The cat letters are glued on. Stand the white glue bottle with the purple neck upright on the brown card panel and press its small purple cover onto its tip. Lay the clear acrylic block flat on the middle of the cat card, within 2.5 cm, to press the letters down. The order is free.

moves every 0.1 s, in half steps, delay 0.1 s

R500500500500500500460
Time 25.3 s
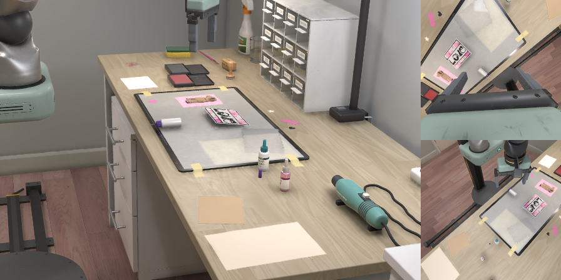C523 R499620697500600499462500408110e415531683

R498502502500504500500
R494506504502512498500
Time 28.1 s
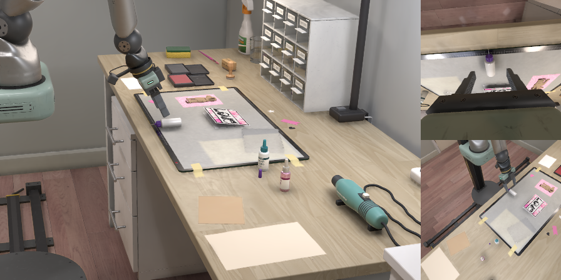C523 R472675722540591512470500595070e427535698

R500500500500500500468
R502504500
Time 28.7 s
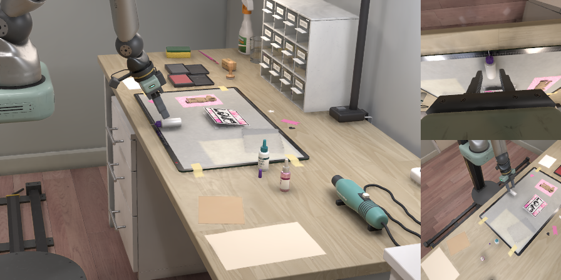C523 R473680722540591512470500596038e433540698

R512534502500502500500
R510526504
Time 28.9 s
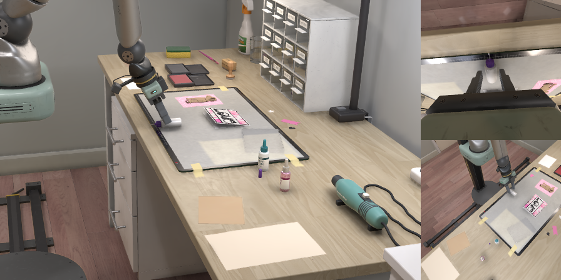C523 R475684722540591512471500596038e436543697

R506516502
R504506500
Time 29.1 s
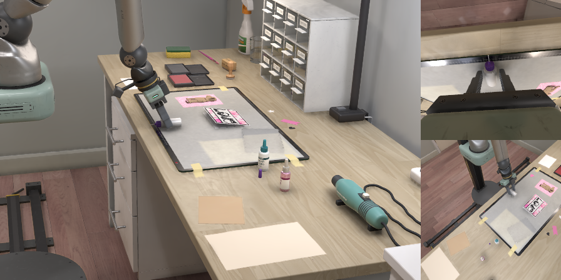C523 R475686723540591512471500596038e438545698

hold
hold
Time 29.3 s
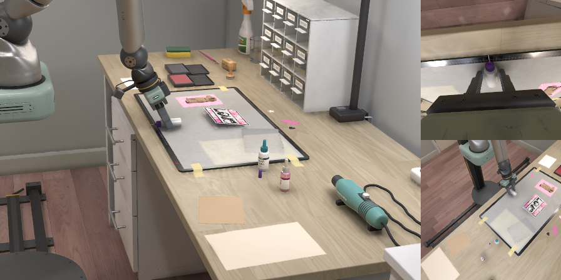C523 R476686723540591512471500596038e438545698

R498500500500500500486
hold
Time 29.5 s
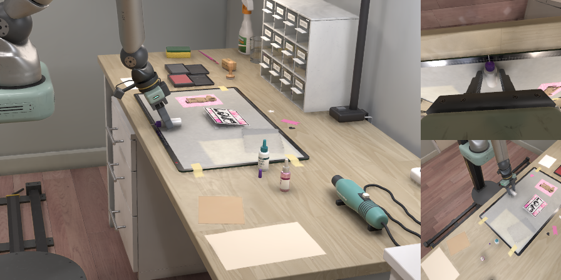C523 R476686723540591512471500596038e438545698

R500500500
hold
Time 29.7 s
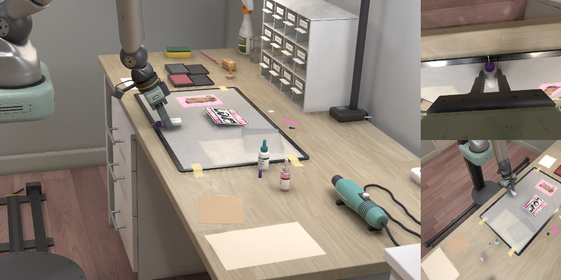C523 R476686723540591512471500596026e438545698

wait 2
R500490500
R500478498
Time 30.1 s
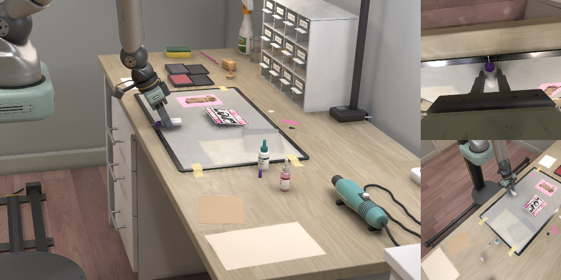C523 R476686723540591512471500596026e438545698

R502462490496496502500
R506452476488490506500
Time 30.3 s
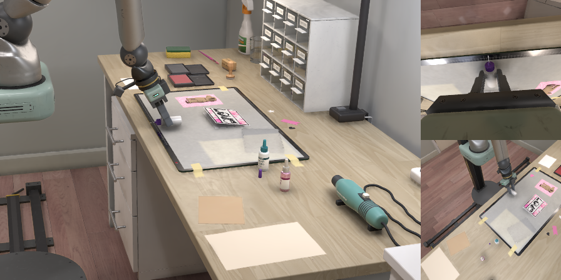C523 R476684723540591512471500596026e436543698

R510446454478482510500
R514448434468474514500
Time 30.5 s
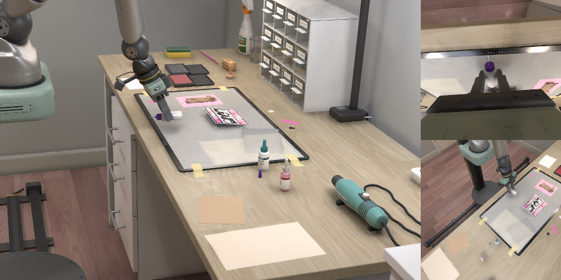C523 R476677719537593508466505594026e428535704

R518456420462468518500
R522464412458466520500
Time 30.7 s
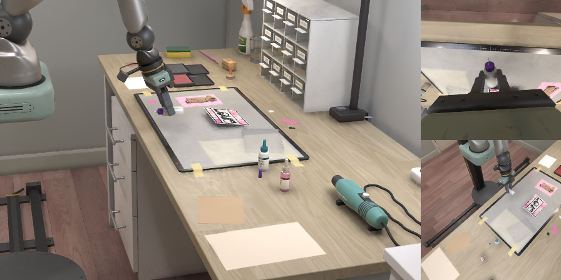C523 R478671711531595500455515588026e424532713

R524472406456466522500
R524478404454464522500
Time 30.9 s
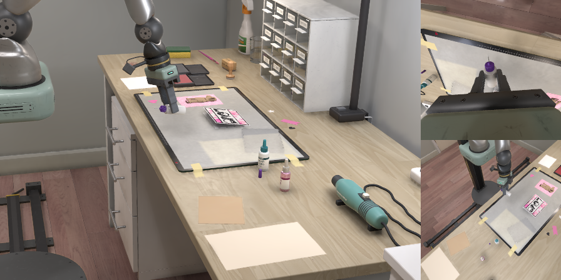C523 R480668701524596488443524578026e424532721

R524484402452464522500
R524488404452464520500
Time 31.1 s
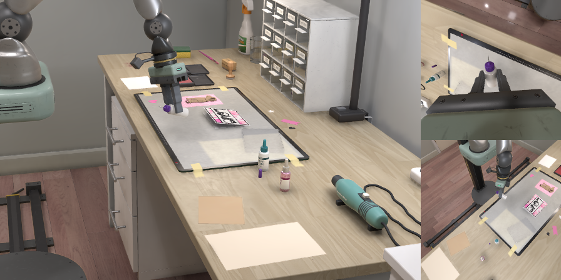C523 R483665690518595475430531565026e427536727

R526494404454464520500
R526498404454464522500
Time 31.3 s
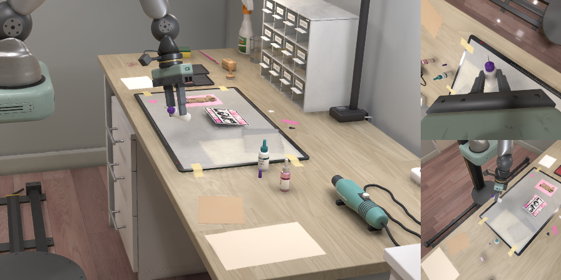C523 R485664680516591461420535549026e431540733

R526500404454462522500
R528500406454462520500
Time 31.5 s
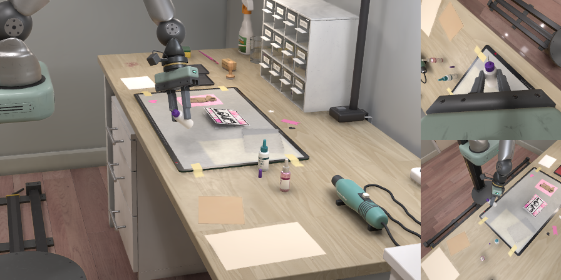C523 R488664669514585448411534531026e436547738

R528502406454464520500
R530504408454464520500
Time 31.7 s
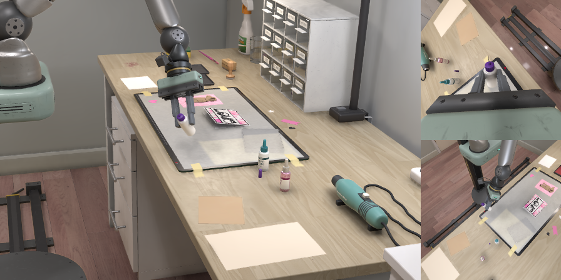C523 R491663659516576437406531513026e441556744

R530506408454462520500
R528508408454462522500
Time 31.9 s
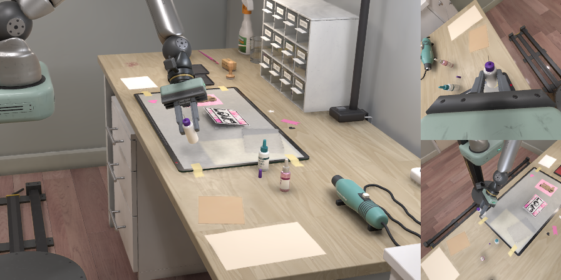C523 R494664649520566427403524495026e447570750

R528508416458466520500
R524506428464470516500
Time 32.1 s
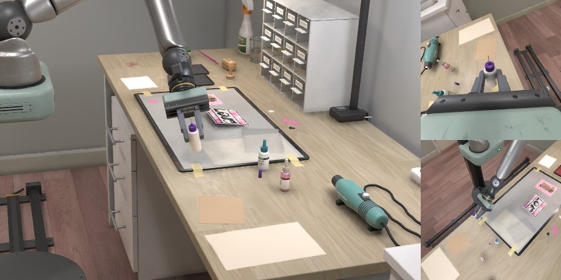C523 R497664639525555420403513479026e451587755

R518506448472476512500
R512506468482484508500
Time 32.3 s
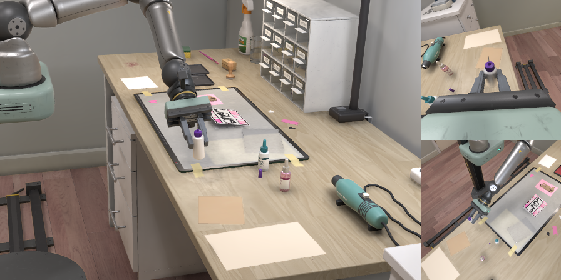C523 R500665632530547417405505468026e452603758

R504504484490492504500
hold
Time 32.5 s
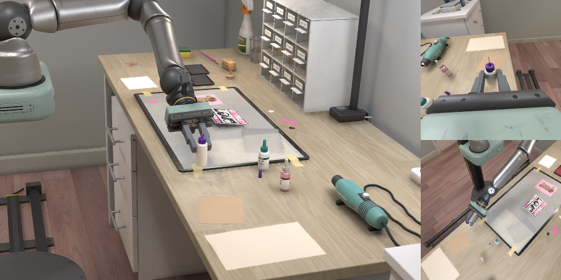C523 R501665629533543416407500463026e452609758

hold
hold
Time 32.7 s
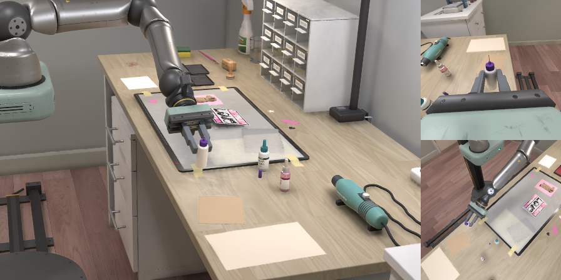C523 R501665629534542416407500463026e452610758

hold
hold
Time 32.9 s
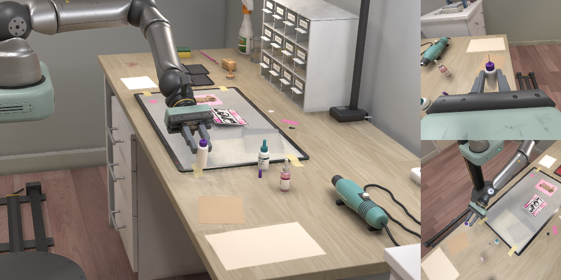C523 R501665629534542416407500463026e452610758

R504502488498500500500
R510506472496500498500
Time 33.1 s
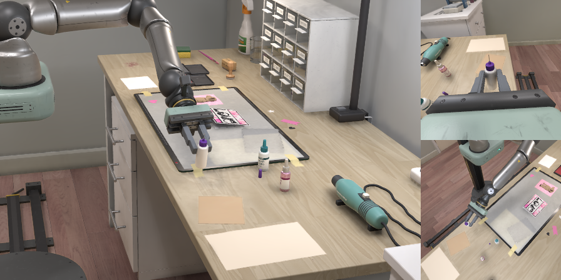C523 R501665628534542415407500463026e453611758

R520510452494500496500
R526514434490500496500
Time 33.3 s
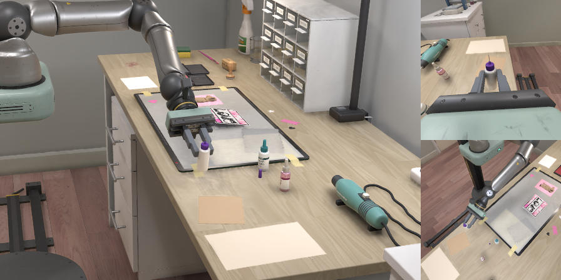C523 R503666623534539415407500463026e455616754

R530518422486500496500
R532520418486500494500
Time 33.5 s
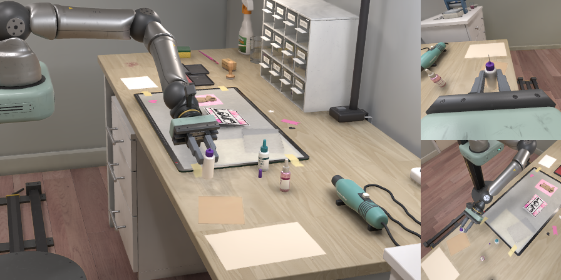C523 R507668614534534413407500463026e457624747

R530524426490500494500
R524528438492500496500
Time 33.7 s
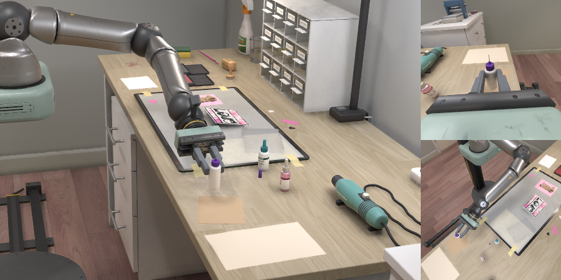C523 R510671605535530411407500463026e458632740

R516528460
R510526476
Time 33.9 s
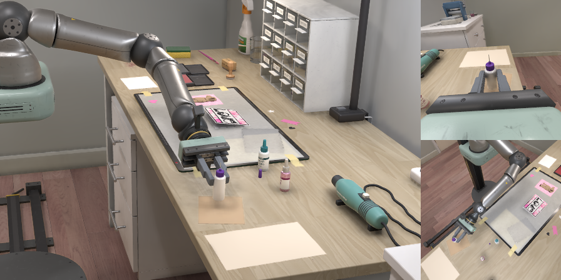C523 R512674600535528411407500464026e459636735

R504518490
R502510496
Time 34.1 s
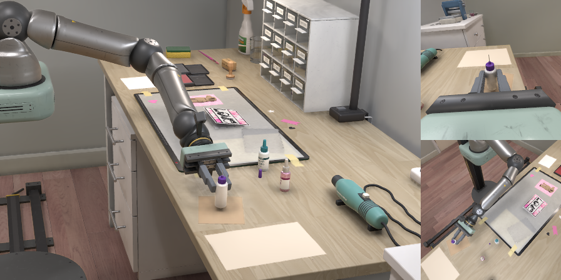C523 R512676599535528411407500464026e458638733

R500504500
hold
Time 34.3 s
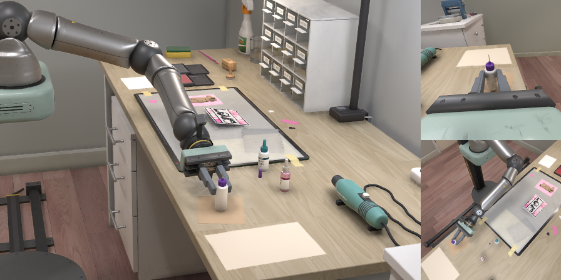C523 R512677599535528411407500463026e458639733

hold
hold
R500502500
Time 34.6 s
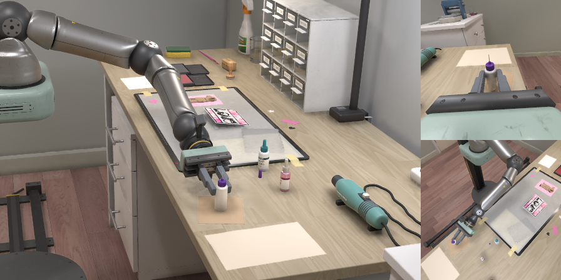C523 R512677599535528411407500463026e458639733

R500506500
R500508500
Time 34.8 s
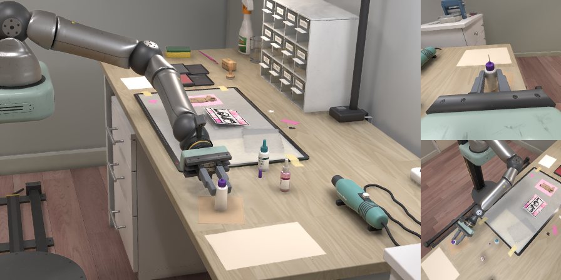C523 R512677599535528411407500463026e458639733

R500510500
R500500500
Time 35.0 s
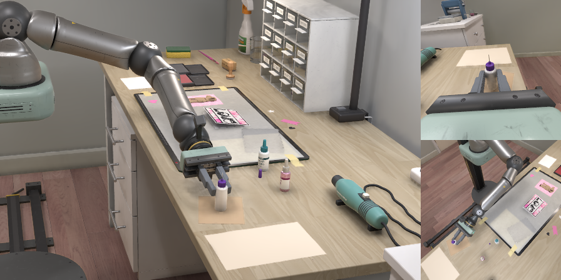C523 R512677599535527411407500463026e458640733

hold
hold
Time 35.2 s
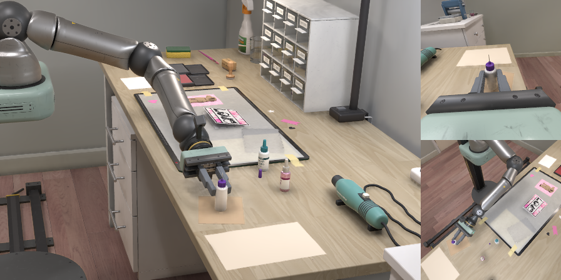C523 R512677599535528411407500463026e458640733

R500500500500500500500
hold
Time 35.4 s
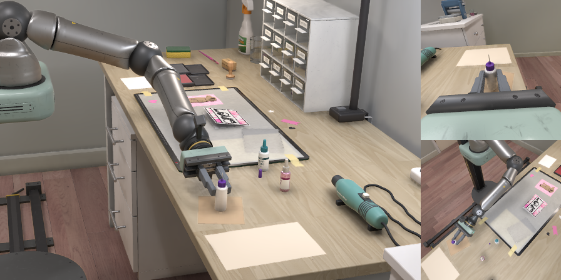C523 R512677599535528411407500463026e458639733

hold
R500500500500500500524
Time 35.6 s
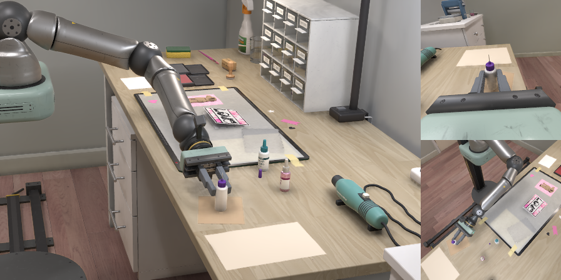C523 R512677599535528411407500463026e458640733

hold
hold
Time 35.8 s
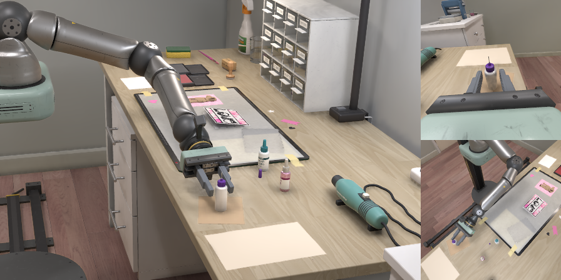C523 R512677599535528411407500463050e458640733

hold
R500500502
R498498508
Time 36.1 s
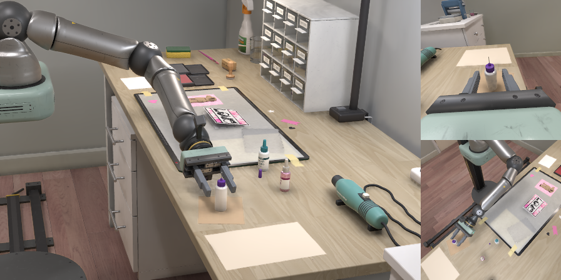C523 R512677599535528411407500463050e458640733

R494494518
R490490532500498502500
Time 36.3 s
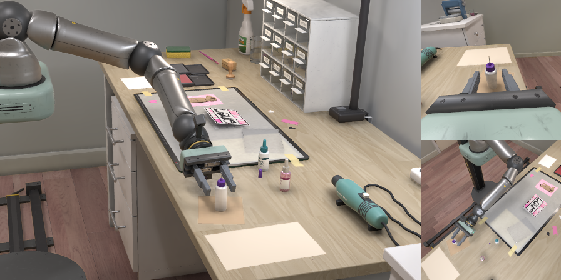C523 R512677601535528411407500463050e458639735

R492488542502494504500
R500488546506488508500
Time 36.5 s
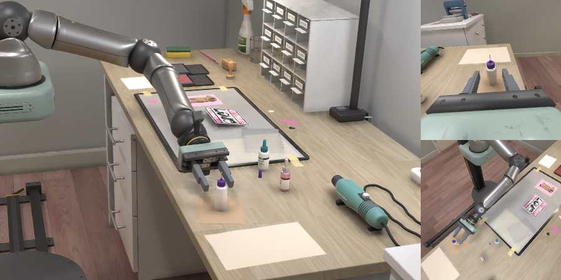C523 R511675606537529412408499461050e456638739

R512490548510480512500
R526492550516472518500
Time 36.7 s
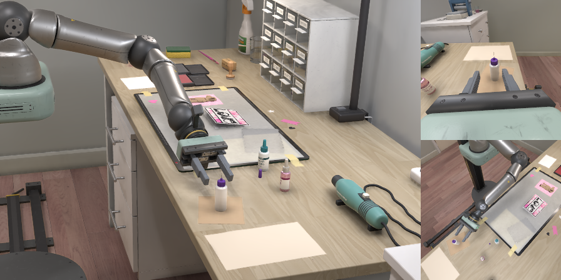C523 R511675610540532414410497457050e456637742

R536492548518466522500
R540494546518462524500
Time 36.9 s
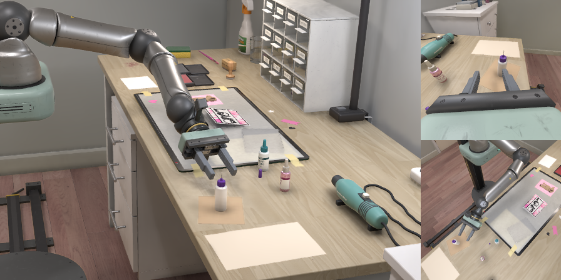C523 R515673615547541422416494446050e456633744

R538494546520462524470
R538496548520462524500
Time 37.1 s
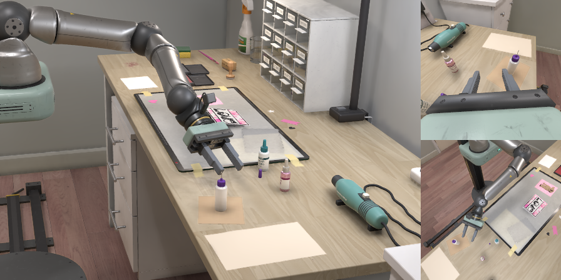C523 R520673622555553435428490431029e458624743

R538500548520462524500
R538504548520462526500
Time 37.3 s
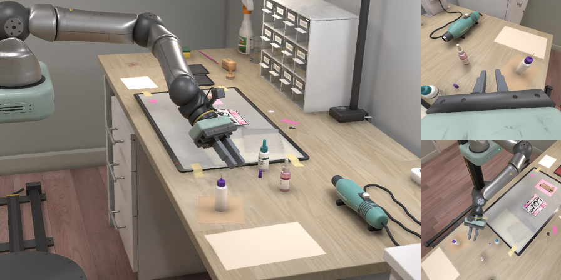C523 R525673627558563448440490421020e460618741

R536508548520460524500
R534510550520460524500
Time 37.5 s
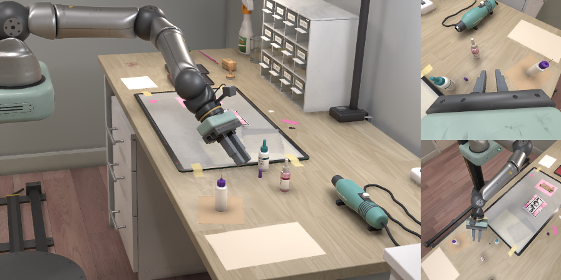C523 R528673631558570458450490414020e461615739

R532510548518462524500e512480464
R530508544518466522500
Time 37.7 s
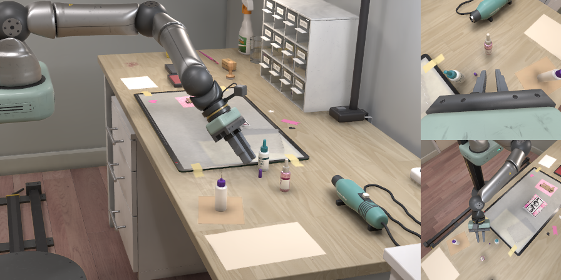C523 R531674637557577472464493407020e462611735

R524508538516470520500
R516504528512478514500
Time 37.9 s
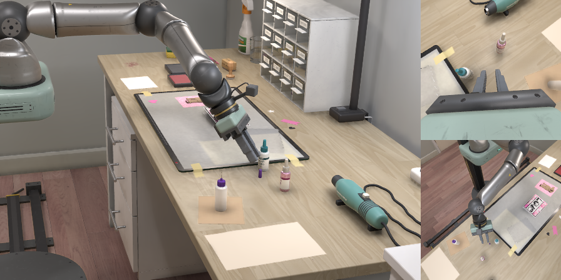C523 R534675641553583484477496403020e463610731

R510502518508488508500
R506502508504494502500
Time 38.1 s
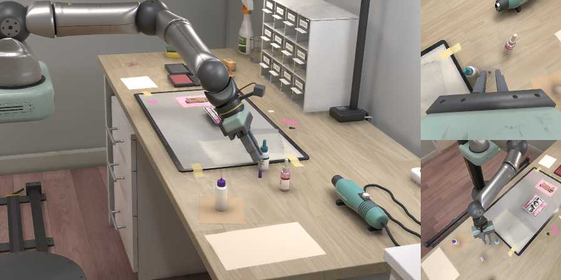C523 R536676644549587492485500401020e464608727

hold
R500500500500500500500
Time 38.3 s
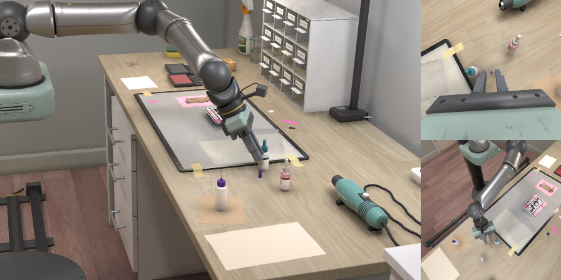C523 R536676645549587493486500401020e464608726

R500500500
R500502500
R502510498
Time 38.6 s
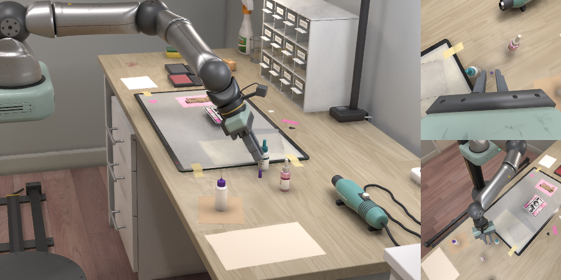C523 R536676645549587493486500401020e464608726

R504518498
R504528498
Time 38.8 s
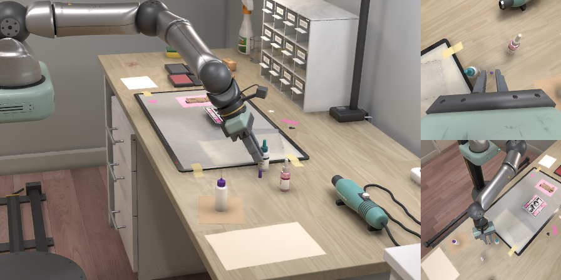C523 R537677644549587493486500401020e464609726

R504536500
R504536500
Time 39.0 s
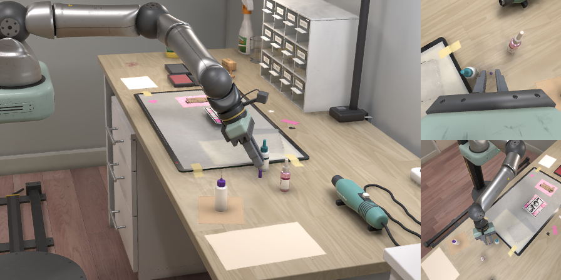C523 R537682644549587493486500401020e464611725

R504530500
R502520500
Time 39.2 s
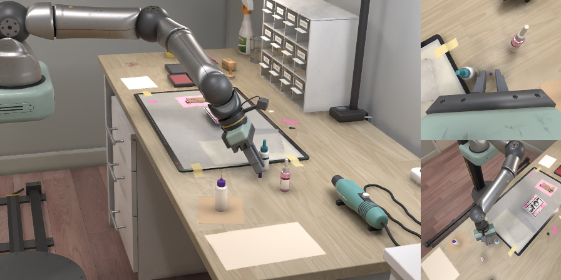C523 R538685644549587493485500401020e464613724

R500512500
hold
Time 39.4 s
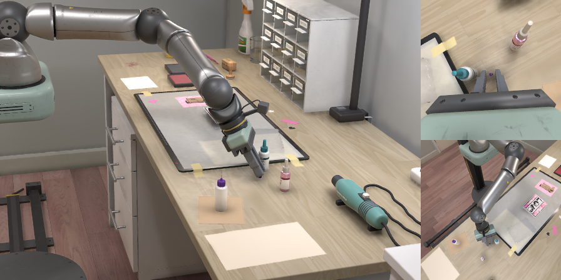C523 R538687644549587493486500401020e464613724

hold
R500500500500500500480
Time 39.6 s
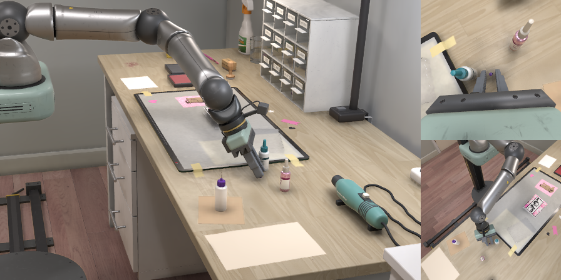C523 R538687644549587493486500401020e464614724

Re500506500
hold
